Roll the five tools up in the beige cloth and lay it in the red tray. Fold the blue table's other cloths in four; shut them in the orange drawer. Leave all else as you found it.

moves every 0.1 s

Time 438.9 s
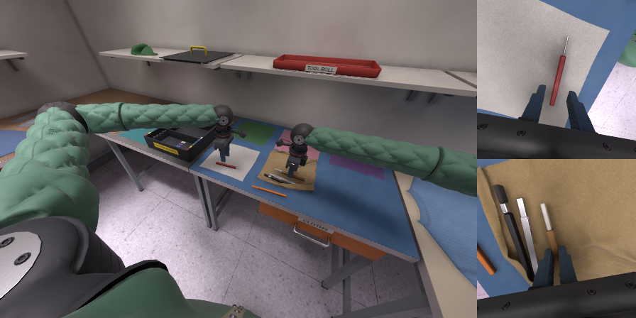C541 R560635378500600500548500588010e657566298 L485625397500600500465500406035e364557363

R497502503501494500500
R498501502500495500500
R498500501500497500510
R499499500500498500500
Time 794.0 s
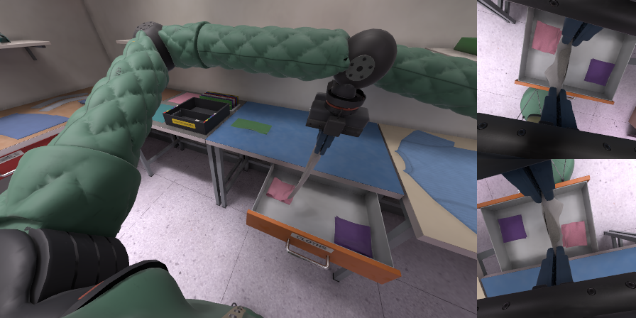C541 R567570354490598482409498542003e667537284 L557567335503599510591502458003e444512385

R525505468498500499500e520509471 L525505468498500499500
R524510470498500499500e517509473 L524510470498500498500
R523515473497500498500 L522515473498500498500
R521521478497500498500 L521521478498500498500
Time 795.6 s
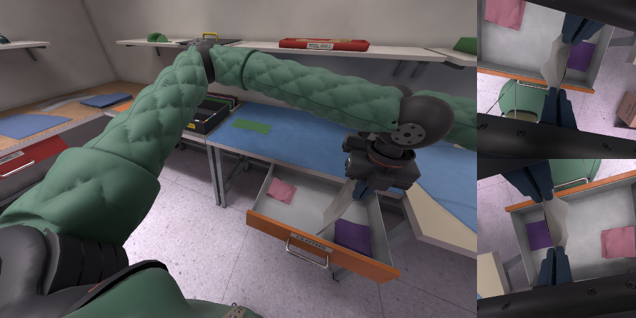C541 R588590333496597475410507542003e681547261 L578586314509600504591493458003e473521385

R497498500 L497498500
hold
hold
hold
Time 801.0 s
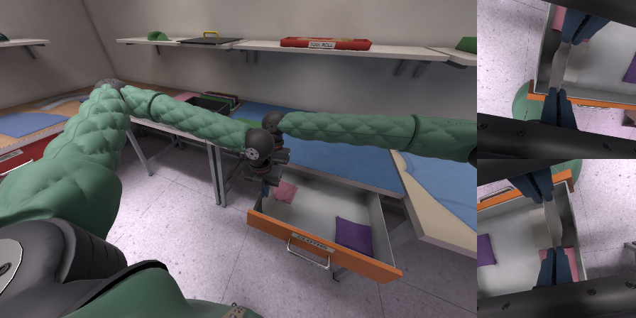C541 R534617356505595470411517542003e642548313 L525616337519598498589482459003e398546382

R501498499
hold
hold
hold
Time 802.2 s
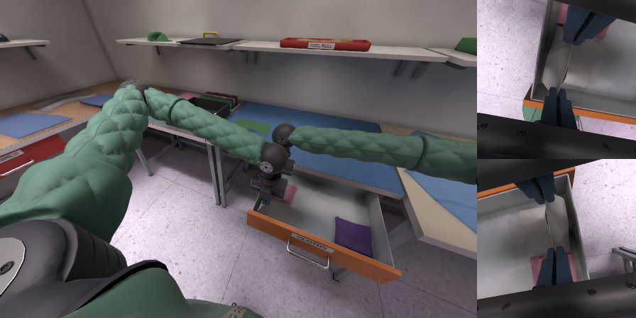C541 R536629354490596473409502542003e649559307 L527627336503600501591498458003e413548387

R512511494502500507500 L511512493501500507500
R513511493501500507500 L512512493501500507500
R513511492501500506500 L512511493502500506500
R513510492502500505500 L513511493501500505500
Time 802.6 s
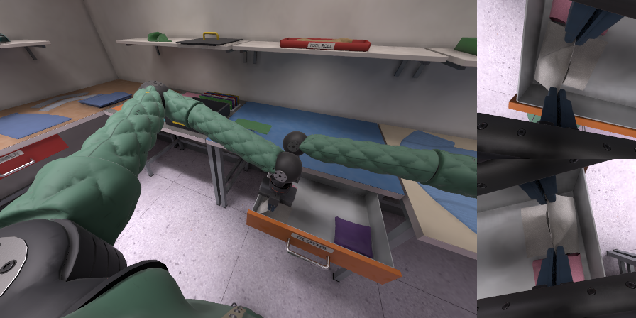C541 R542634352481595475410493542003e656565299 L531633333493600503590507458003e427549390

R513511492502500504500e514510483 L512512492501500505500
R513511493501500504500 L512512493501500504500
R513511493501500504500 L512513493501500504500
R513511493501500503500 L512513493500500503500
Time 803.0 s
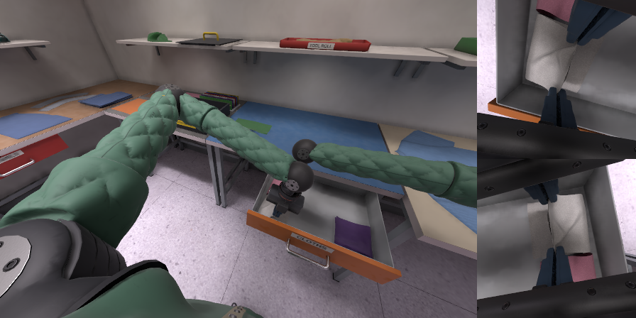C541 R547639349475594477410487542003e662569291 L537639330487599504590513458003e439553392

R513511493501500502500 L512513493500500503500
R512512493501500502500 L511513493501499502500
R511511494 L509512494
R510510495500500501500 L507511495500500501500e515508499
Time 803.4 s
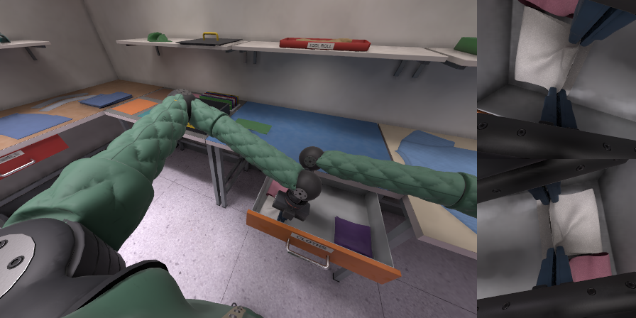C541 R552644347473594478411484542003e666573285 L541644328484599504590516459003e448557392

R506507496500500501500 L505508496
R504505497 L504505497500500501500
hold
L500500499
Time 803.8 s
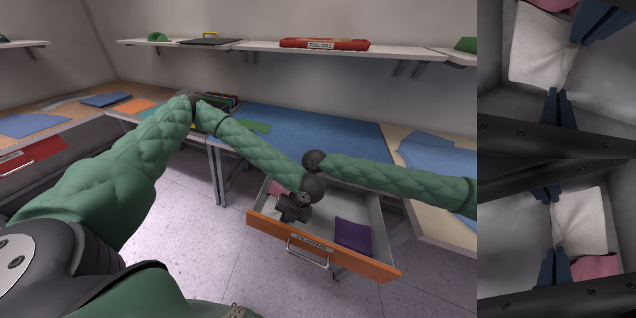C541 R554646346472593478411483542003e667574283 L542646327483598504589517459003e451557392

hold
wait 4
R499499500 L498498500
hold
L499499499
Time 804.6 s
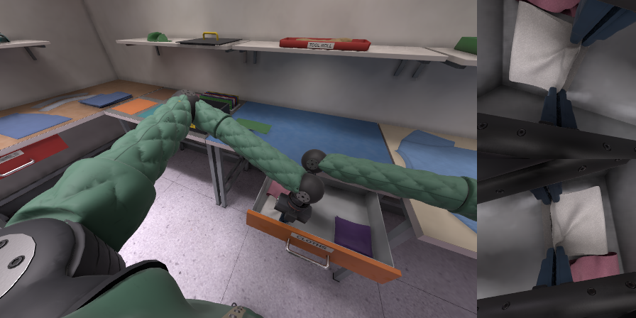C541 R554646346472593478411483542003e667574283 L542646328483598504589517459003e451557392

hold
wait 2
R500500499 L500500499
R501502499 L501502499
R502504499e500500500 L502504498500500499500
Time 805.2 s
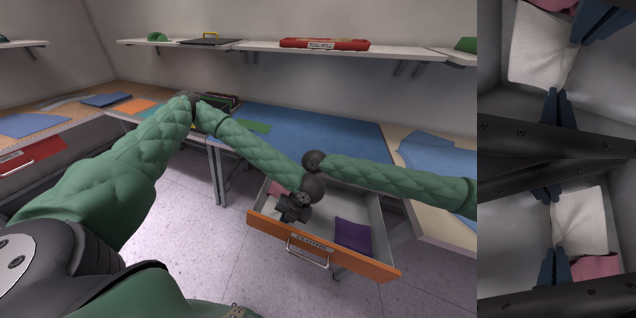C541 R554647346472593478411483542003e668575283 L543647327483598504589517459003e452558392

R503505499500500499500e499501501 L502505498
R503505498 L502505498500500499500
R503505498 L502505498
R502503499 L502504498
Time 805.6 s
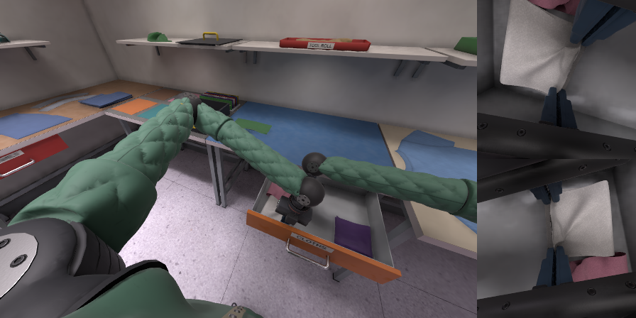C541 R555650345473593477411484542003e668575282 L544650327484599504590516459003e453560391

R501501499500500499500
R500500500 L499500499
R500499500
hold
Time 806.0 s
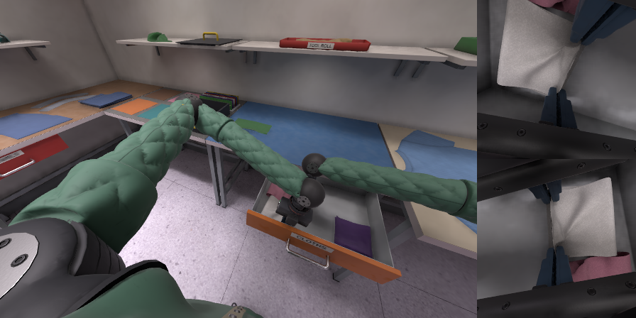C541 R556651345473594477410485542003e668575282 L544650327484599504590516459003e453561391

hold
R502499499500500500510 L502499498500500499507
R505499497500500500525 L504499497500500499519
R507498496 L505499496
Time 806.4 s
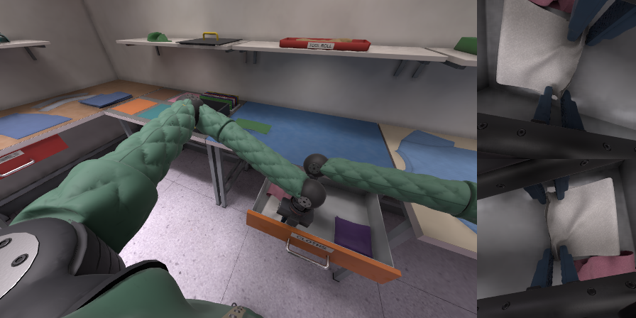C541 R557651345473594477411485542024e669575281 L545650326485599504590515458022e454561391

R506497496 L505498497
R505493498 L504493498
R504488501 L502488499
R504484503 L502483499
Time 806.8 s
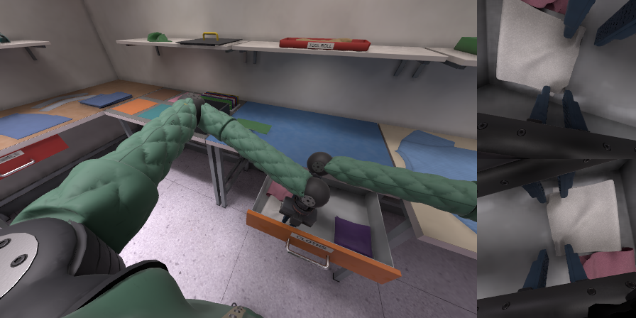C541 R560648345473594477411484542028e670574279 L547647325485599504590515459022e455560391

R504482504 L502481499
R504480504e500491502 L502480498
R504481504e500491502 L502481498
R502487502e499496502 L501486499
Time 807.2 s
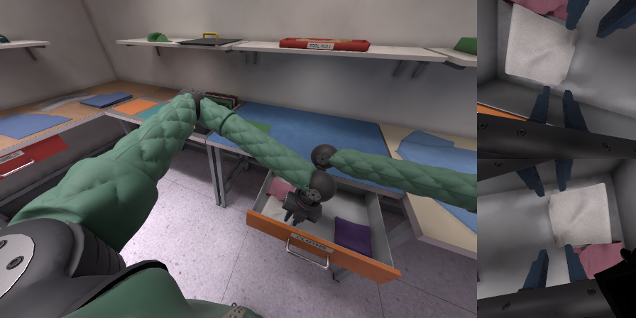C541 R562641347473594477410485542028e671570278 L548640325485599504590515459022e456556392

Re499500502
hold
R499499500
R499497500 L499497500
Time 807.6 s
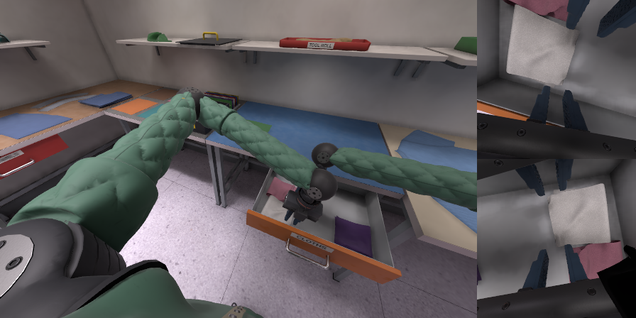C541 R562640346473594477410485542028e671569278 L548639325485599504590515459022e456555391

R498490501501500499500 L498491501e498493501
R496481503502500498500 L497482502501501498503
R495471505503501497500 L496472504503501496500
R494464507503501496500 L495465506504500496500
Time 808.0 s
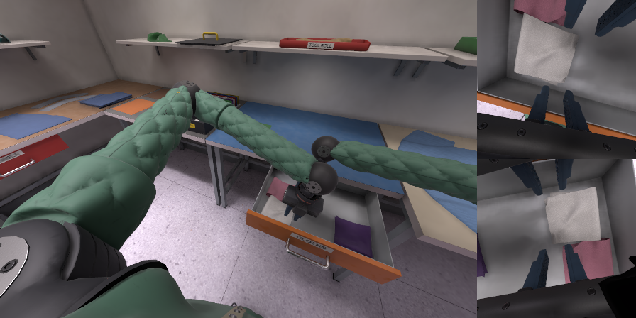C541 R561631348476595480410486542028e671565280 L547631327489599507590513458025e453550392

R494460509504501495500e494478512 L494462508504500496500
R495463510504500495500e492478513 L495464509504501496500
R497469515503500496500e491481514 L496469513503501496500
R498474522503501497500 L498474519503501496500
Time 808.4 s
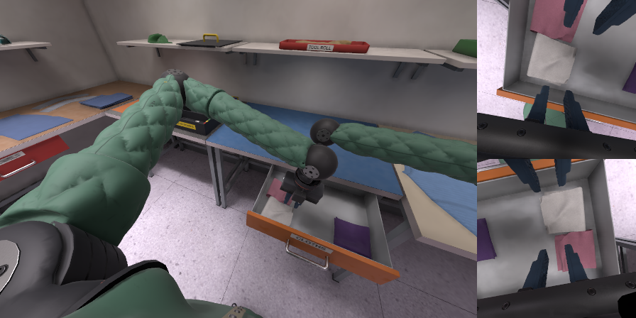C541 R559618354482597486410489542028e669556284 L546618332494599512590510458025e447540392

R500483529503501497500 L499482527502500497503
R502485535503501497500 L501484533502500497500
R502491538503501497500 L501490535502501498500
R503491539503501497503e484495520 L502490536503501498503e479497499
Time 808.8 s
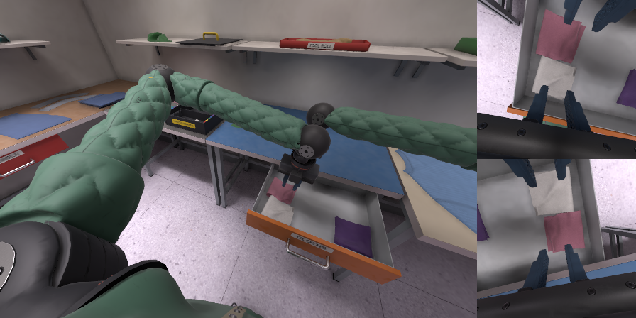C541 R560613369486598490410491543028e664552291 L546612345498599515590508457029e437537390

R503491538503500498500e483494520 L502490536503500497500e481497498
R504491539503500498500e483496520 L503489537503500497500e483499498
R504492539503501498500e482499520 L502491537502501497500e483501498
R504493539503501498500e481498520 L503492536502501497500
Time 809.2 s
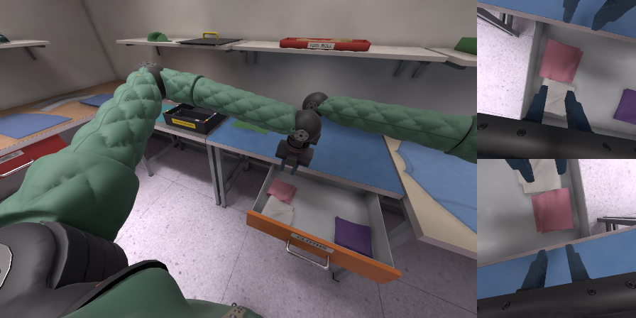C541 R562609386488599493410493543031e657548298 L547608361502598518590506457029e429535389

R504494539503501498500 L503493537
R504495539503500498500 L503494537502500498500e493503499
R505496540502500498500 L504495537e495500500
R505499539502501498500 L504498536
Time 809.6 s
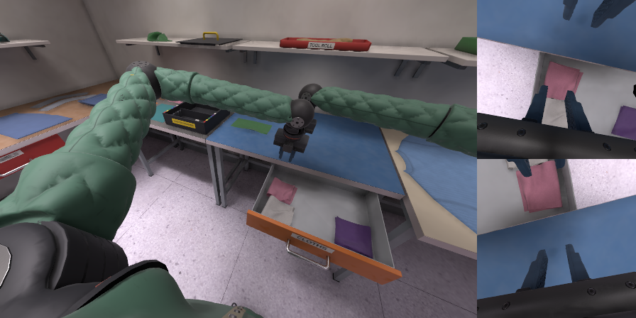C541 R564608403491599495410494543031e650546306 L549607377505598519590504457029e424535388

R505502537 L504500536501501499500
R506501538502500499500 L504499537501501498500
R506501538502500498500 L504499536e500507501
R505500538 L505499536501500499500e503504501
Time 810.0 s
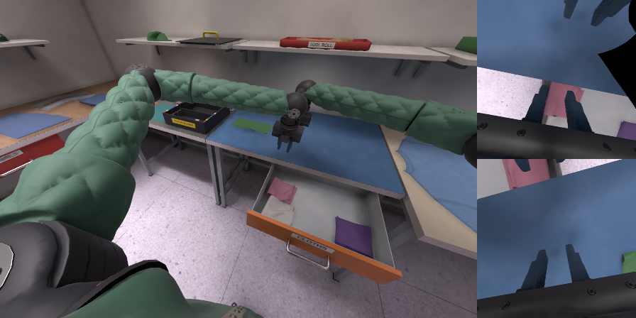C541 R566609419493600497410495544031e641547313 L551607393506598520590503456029e422537388

R506499539502501499500 L505499536501500498500
R506500539502501499500e467506523 L505499536
R506500539502500498500e464503523 L504499537501500499500
R505500539503500498500 L505499537
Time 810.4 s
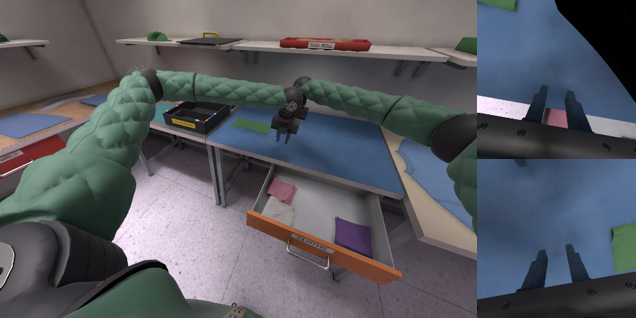C541 R569610436495600499410496544031e629548321 L552608409508598520590502456029e423538388

R505501538 L504500536501501498500
R506500538502501499500 L505498536
R505500535 L504499534501500499500
R504500530502500499500 L504499529501500499500e511505502
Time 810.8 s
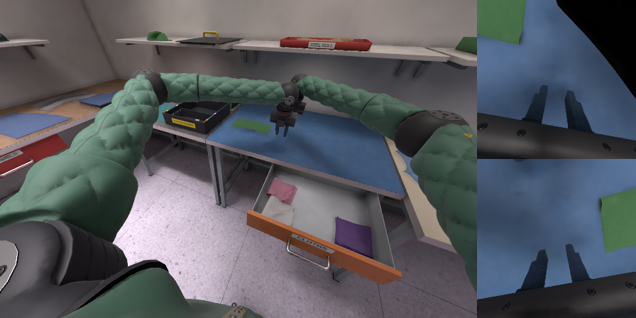C541 R571610452495600500411496545031e614550329 L554608424510597520589500455029e425540388

R504500522e458505517 L503498521
R503498515502500499500e464505514 L502497514501500499500e509504502
R502496507 L501498506e507507502
hold
